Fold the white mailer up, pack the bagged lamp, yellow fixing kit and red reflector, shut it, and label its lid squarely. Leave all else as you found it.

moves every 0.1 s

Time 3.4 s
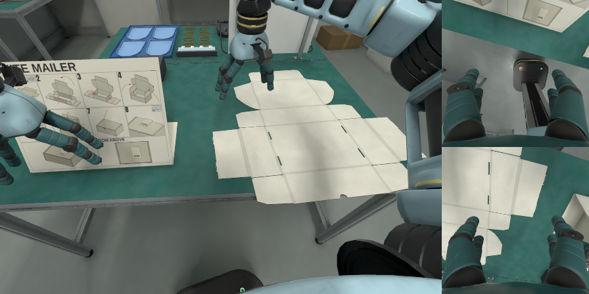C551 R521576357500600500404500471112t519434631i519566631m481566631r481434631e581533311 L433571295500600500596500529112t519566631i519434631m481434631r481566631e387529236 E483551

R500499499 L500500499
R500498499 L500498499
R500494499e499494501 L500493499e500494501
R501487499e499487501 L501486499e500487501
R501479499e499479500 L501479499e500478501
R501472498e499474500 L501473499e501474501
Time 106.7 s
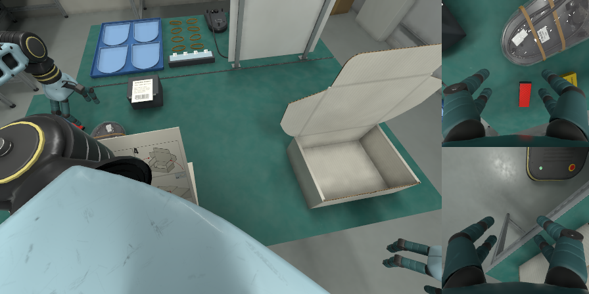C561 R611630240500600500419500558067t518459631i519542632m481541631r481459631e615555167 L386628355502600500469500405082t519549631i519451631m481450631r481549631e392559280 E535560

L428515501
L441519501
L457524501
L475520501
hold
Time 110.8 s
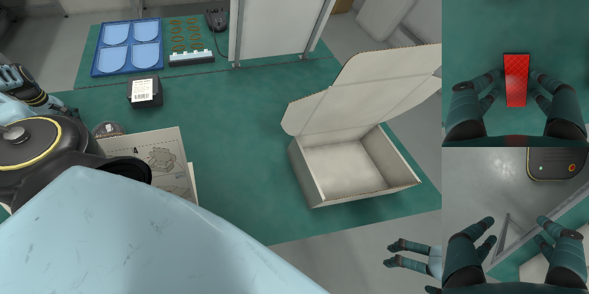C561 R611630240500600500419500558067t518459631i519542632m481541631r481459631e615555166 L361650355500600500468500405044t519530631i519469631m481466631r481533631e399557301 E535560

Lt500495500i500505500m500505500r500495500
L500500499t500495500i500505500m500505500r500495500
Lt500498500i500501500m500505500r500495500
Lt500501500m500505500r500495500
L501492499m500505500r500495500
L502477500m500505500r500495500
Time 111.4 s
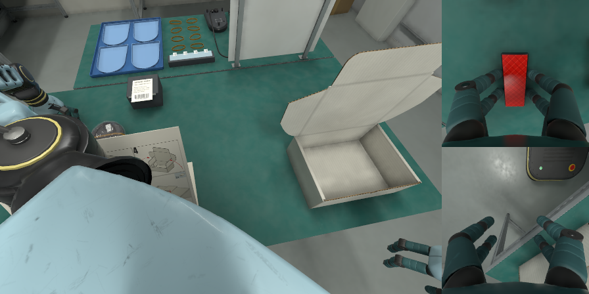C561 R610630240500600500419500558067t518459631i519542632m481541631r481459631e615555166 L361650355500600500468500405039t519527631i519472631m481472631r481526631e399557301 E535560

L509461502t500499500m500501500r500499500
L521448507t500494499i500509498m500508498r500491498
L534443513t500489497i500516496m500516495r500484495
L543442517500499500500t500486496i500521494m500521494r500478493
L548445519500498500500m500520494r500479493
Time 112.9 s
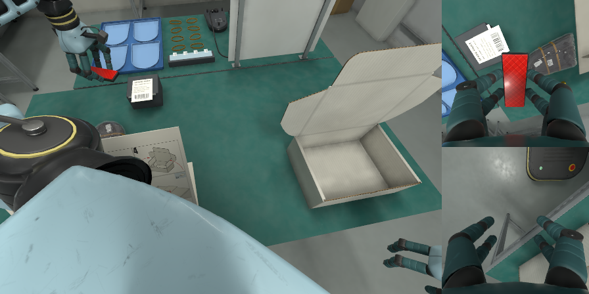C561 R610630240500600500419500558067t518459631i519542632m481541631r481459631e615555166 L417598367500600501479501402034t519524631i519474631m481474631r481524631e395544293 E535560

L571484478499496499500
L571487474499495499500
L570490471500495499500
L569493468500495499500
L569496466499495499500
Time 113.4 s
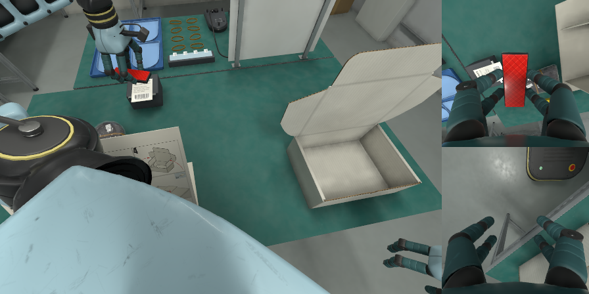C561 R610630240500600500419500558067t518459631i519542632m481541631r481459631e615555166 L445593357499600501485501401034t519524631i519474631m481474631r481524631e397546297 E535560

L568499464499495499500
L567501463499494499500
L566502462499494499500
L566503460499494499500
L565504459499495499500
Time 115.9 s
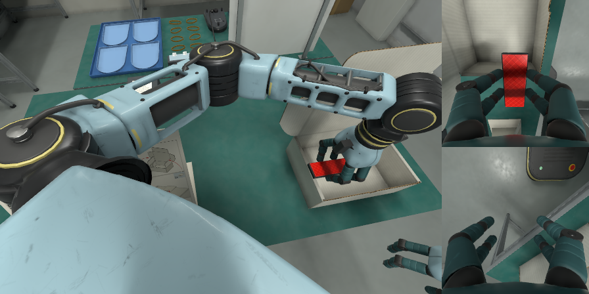C561 R610630240500600500419500558067t518459631i519542632m481541631r481459631e614555166 L576613295498600499517500401034t519524631i519474631m481474631r481524631e504564318 E535560

L542538508
L526533506
L512522503
hold
hold
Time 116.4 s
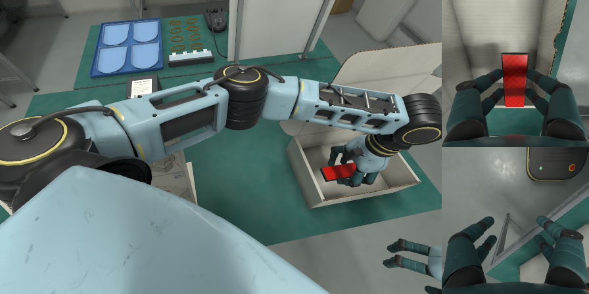C561 R610630240500600500419500558067t518459631i519542632m481541631r481459631e614555166 L587625297499600500517500401034t519524631i519474631m481474631r481524631e512567308 E535560

hold
hold
hold
L499499500
L499508500
L500522501
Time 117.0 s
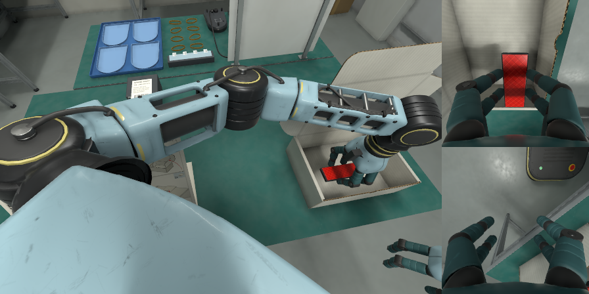C561 R610630240500600500419500558067t518459631i519542632m481541631r481459631e614555166 L588626297500600500517500401034t519524631i519474631m481474631r481524631e512568309 E535560

L500538501e504513490
L500548501
L499548500
L498542499
L498533500
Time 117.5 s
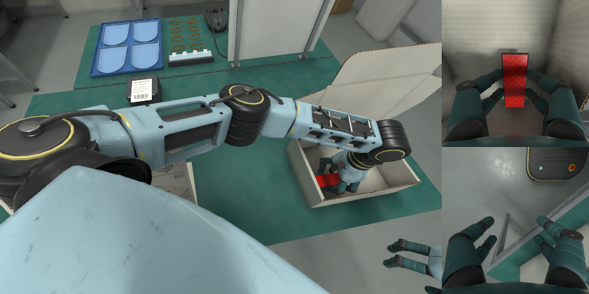C561 R610630240500600500419500558067t518459631i519542632m481541631r481459631e614555166 L588644297500600500517500401034t519524631i519474631m481474631r481524631e513574304 E535560

L498525500
L499517500
L498510499
L499504499
hold
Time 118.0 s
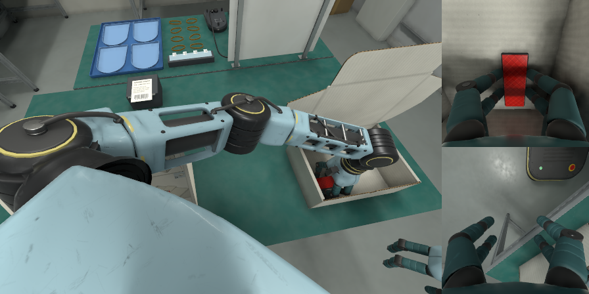C561 R610630240500600500419500558067t518459631i519542632m481541631r481459631e614555166 L588649297500600500517500401034t519524631i519474631m481474631r481524631e513577301 E535560

hold
hold
L499499500
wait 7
Lt500492498i500515496m500514497r500486496
Lt500498499i500504499m500504499r500496499
Lt500501500i500499500m500499500r500501500
Lt500503500i500497500m500497500r500503500
Lt500505500i500495500m500495500r500506500
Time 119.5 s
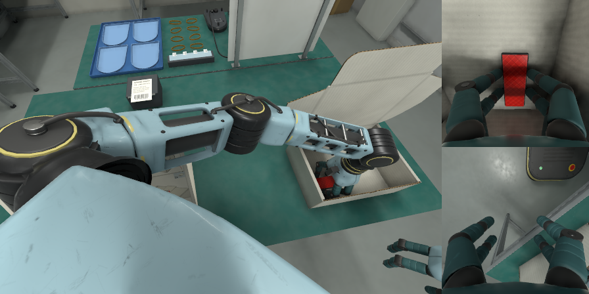C561 R610630240500600500419500558067t518459631i519542632m481541631r481459631e614555166 L588649297500600500517500401038t519526631i519472631m481472631r481526631e513577301 E535560

Lt500519500i500481500m500482500r500520500
Lt500525500i500477500m500477500r500525500
Lt500519500i500482500m500482500r500520500
Lr500511499
Lt500504500
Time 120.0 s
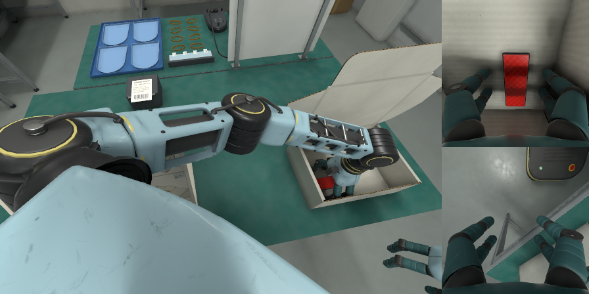C561 R610630240500600500419500558067t518459631i519542632m481541631r481459631e614555166 L588649297500600500517500401085t519551631i519450631m481450632r481550632e513577301 E535560

hold
Lt500502500
L498498499
L498493499
L498486500
L499474500
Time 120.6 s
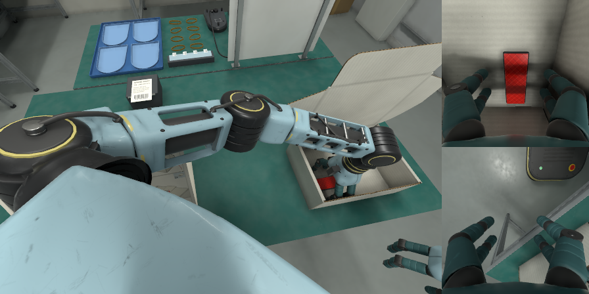C561 R610630240500600500419500558067t518459631i519542632m481541631r481459631e614555166 L588647297500600500517500401088t519553631i519449631m481449631r481552631e513577302 E535560

L499463500t500499500
L498454500
L495449500
L483446500e488479525
L469446500
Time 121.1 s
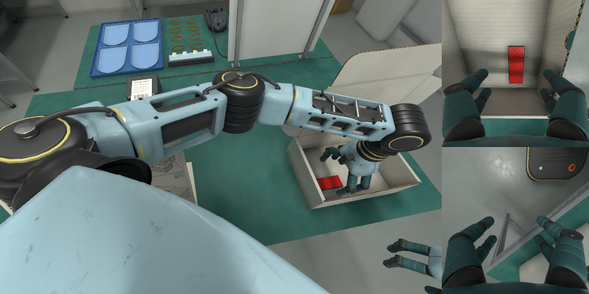C561 R610630240500600500419500558067t518459631i519542632m481541631r481459631e614555166 L586628297501600501517500401087t519552631i519449631m481449631r481552631e511570309 E535560

L451453501
L438462501
L430471502
L427477503499501502500
L425481508e442497532
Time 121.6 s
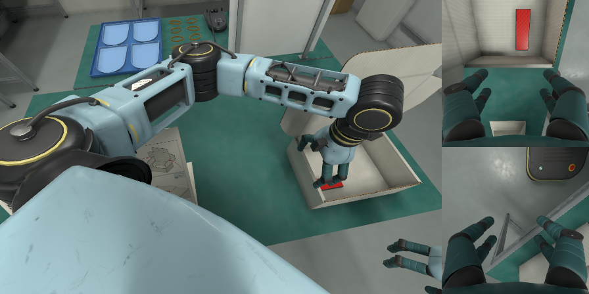C561 R610630240500600500419500558067t518459631i519542632m481541631r481459631e614555166 L562614298502600501516500401087t519552631i519449631m481449631r481552631e493567326 E535560

L425484513e438495528
L426487519
L427490523499501502500
L428492527
L429493531
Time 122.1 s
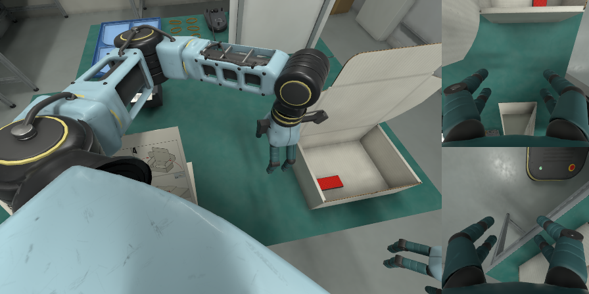C561 R610630240500600500419500558067t518459631i519542632m481541631r481459631e614555166 L534609307502600500515500401087t519552631i519449631m481449631r481552631e466566335 E535560

L431494534
L432495537500501502500
L433496539
L434497540
L434498541
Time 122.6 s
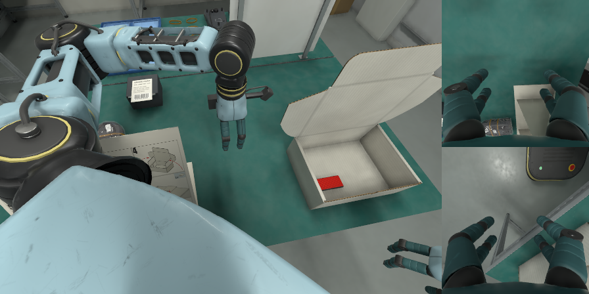C561 R610630240500600500419500558067t518459631i519542632m481541631r481459631e615555166 L508608322501600500514500401087t519552631i519449631m481449631r481552631e435562332 E535560

L439498538500501501500
L456498527
L476499515
L491500505500500501500
L498500501
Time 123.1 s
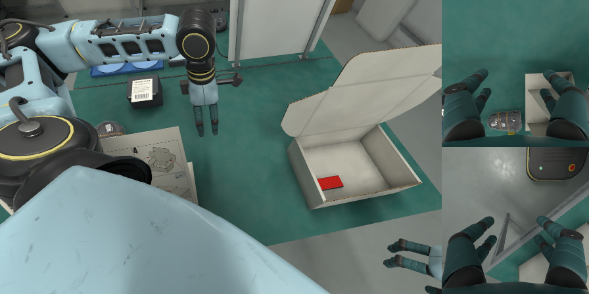C561 R610630240500600500419500558067t518459631i519542632m481541631r481459631e615555166 L495607331501600500513500401087t519552631i519449631m481449631r481552631e419558323 E535560

hold
hold
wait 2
L499500499
hold
L498500499
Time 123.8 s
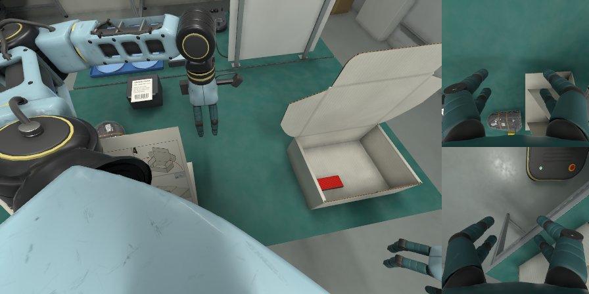C561 R610630240500600500419500558067t518459631i519542632m481541631r481459631e615555166 L494607331500600500513500401087t519552631i519449631m481449631r481552631e418558323 E535560

hold
hold
hold
L496500502
L479499511
L459499522
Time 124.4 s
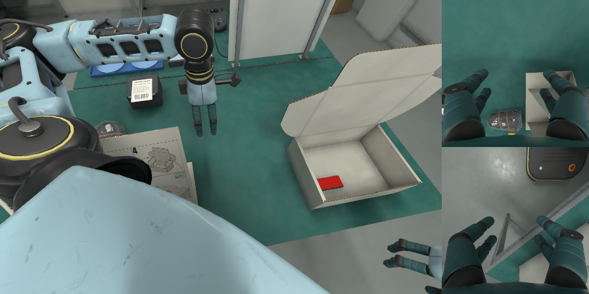C561 R610630240500600500419500558067t518459631i519542632m481541631r481459631e615555166 L493607332500600500513500401087t519552631i519449631m481449631r481552631e417557322 E535560

L442499529
L433499531500501500500
L430499529
L429500526e469482455
L427501521e473485454
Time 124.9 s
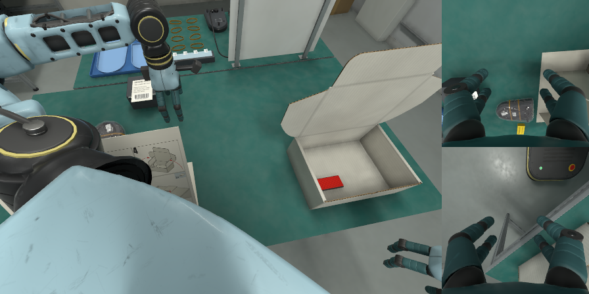C561 R610630240500600500419500558067t518459631i519542632m481541631r481459631e615555166 L468607344501600499512499401087t519552631i519449631m481449631r481552631e402549306 E535560

L426501516501501501500e477487454
L425502510
L425502504
L425503498500501500500
L425504494
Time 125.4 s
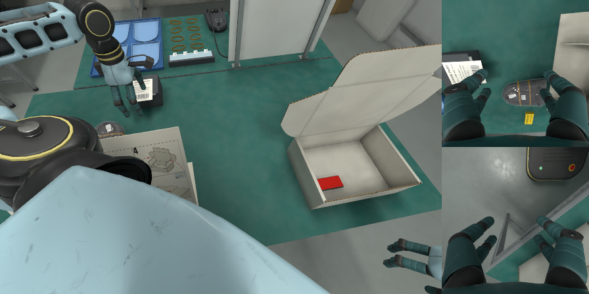C561 R610630240500600500419500558067t518459631i519542632m481541631r481459631e615555166 L439608348501600500511500401087t519552631i519449631m481449631r481552631e393544287 E535560

L425505489e493492457
L426506486500501501500e495494459
L426507483e497496462
L427508480e499496466
L428510478e500497469
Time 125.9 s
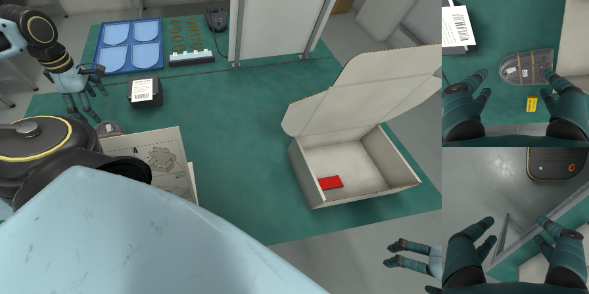C561 R610630240500600500419500558067t518459631i519542632m481541631r481459631e615555166 L409611344501600500510500400087t519552631i519449631m481449631r481552631e391541271 E535560

L429512475500501501500e501499471
L431515472e501503473
L433517469
L436520466
L439523463
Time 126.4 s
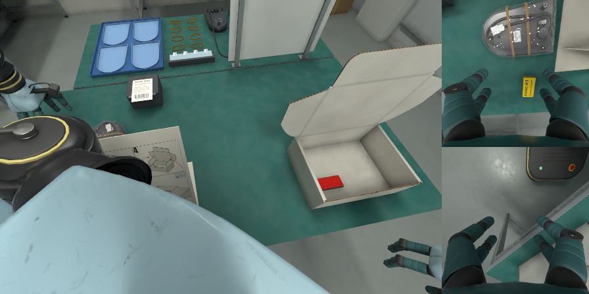C561 R611629240500600500419500558067t518459631i519542632m481541631r481459631e615555166 L381617333501600500509500400087t519552631i519449631m481449631r481552631e392542260 E535560

L441526462
L445529463
L457534471
L471537479500500501500
L485528489
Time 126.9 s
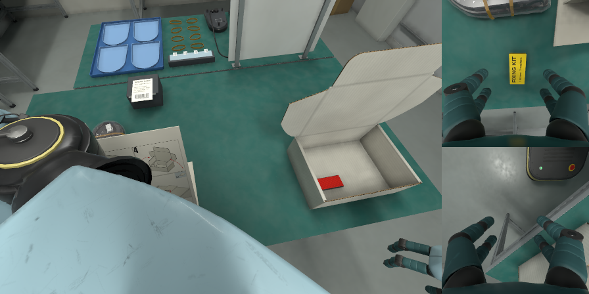C561 R611629240500600500419500558067t518459631i519542632m481541631r481459631e615555167 L361629320501600500509500400087t519552631i519449631m481449631r481552631e392547256 E535560

L494516496
hold
L500501500
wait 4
L501500501
hold
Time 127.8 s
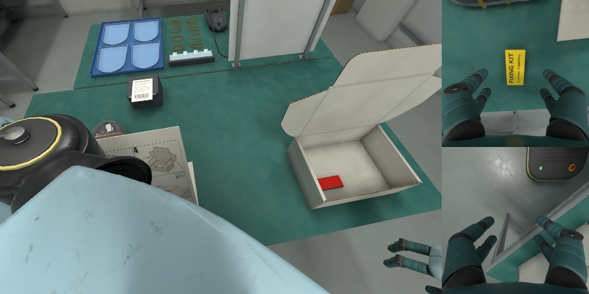C561 R611629240500600500419500558067t518459631i519542632m481541631r481459631e615555166 L359634319500600500509500400087t519552631i519449631m481449631r481552631e391549257 E535560

hold
L501499500
hold
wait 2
Le500495502
Le500485508
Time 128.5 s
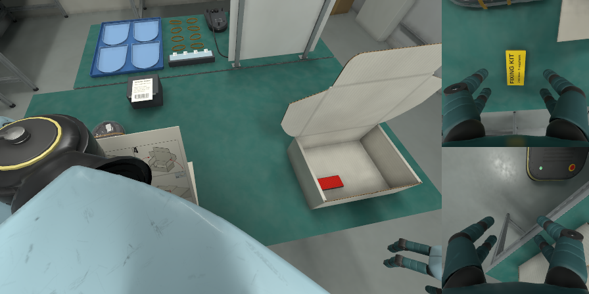C561 R611629240500600500419500558067t518459631i519542632m481541631r481459631e615555166 L359633319500600500509500400087t519552631i519449631m481449631r481552631e391548257 E535560

Le501472516
Le502466522
Le504465525
Le506466527
Le506473524
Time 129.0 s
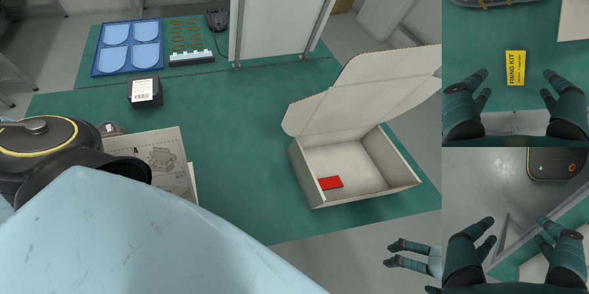C561 R611630240500600500419500558067t518459631i519542632m481541631r481459631e615555167 L359634319500600500508500400087t519552631i519449631m481449631r481552631e392537265 E535560

hold
hold
hold
hold
L500502499t500499500i500501500r500498500
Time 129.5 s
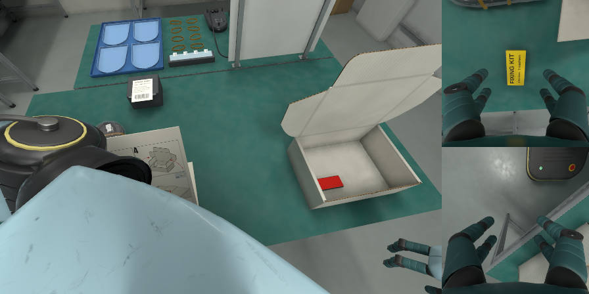C561 R611630240500600500419500558067t518459631i519542632m481541631r481459631e615555167 L359634319500600500509500400087t519552631i519449631m481449631r481552631e393533269 E535560

L501513500t500495500i500504500m500504500r500495500
L501526500r500495500
L501535500t500495500i500505500r500495500
L500536500t500495500i500505500m500504500r500495500
L501532500t500495500i500505500m500504500r500494500
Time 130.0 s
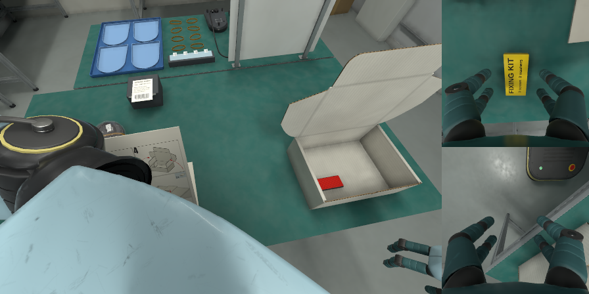C561 R611630240500600500419500558067t518459631i519542632m481541631r481459631e615555166 L360645319500600500509500400074t519545631i519455631m481453631r481545631e392538272 E535560

L501525500t500495500i500505500m500504500r500495500
L500515500t500495500i500505500m500504500r500495500
Lt500495500i500505500m500504500r500495500
L500502499t500495500i500505500m500504500r500495500
Lt500495500i500505500m500504500r500495500
